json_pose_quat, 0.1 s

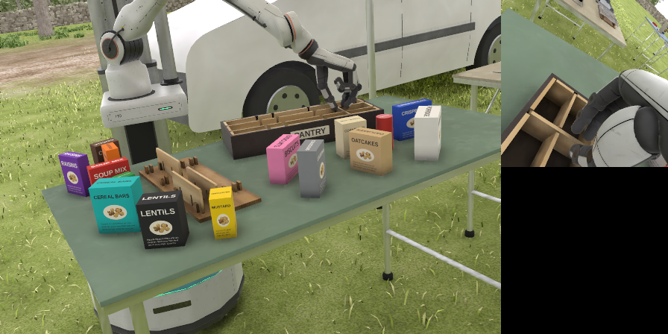R 472 633 92, 2 7 -100, 1 100 7, 14, tips 21 49 177, 34 84 178, 9 84 178, -14 57 94, -31 56 85. Base. Camera 1948 50 491, -92 17 -34, 23 97 -12
{"arm": {"position": [0.472, 0.633, 0.092], "rotation": [0.009, 0.007, 0.999, 0.036], "gripper": 0.014, "thumb": [0.021, 0.049, 0.177], "index": [0.034, 0.084, 0.178], "middle": [0.009, 0.084, 0.178], "ring": [-0.014, 0.057, 0.094], "little": [-0.031, 0.056, 0.085]}, "base": [0.000, 0.000, 0.000]}

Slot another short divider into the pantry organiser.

{"arm": {"position": [0.489, 0.607, 0.114], "rotation": [0.007, 0.077, 0.997, 0.032], "index": [0.034, 0.083, 0.178], "middle": [0.009, 0.084, 0.177], "ring": [-0.014, 0.057, 0.093], "little": [-0.030, 0.056, 0.085]}}
